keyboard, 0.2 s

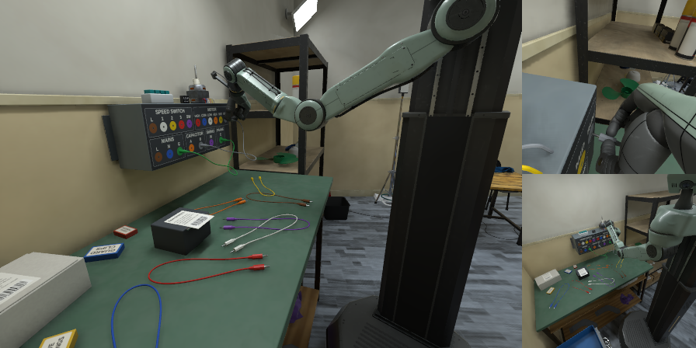R -141 66 1116, -41 88 22, 50 2 87, 0, tips 23 42 128, 25 66 130, 8 54 76, -14 52 67. Base. Camera 1173, -1 28 96, 100 3 0

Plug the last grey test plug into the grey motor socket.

> a2 r1 w1
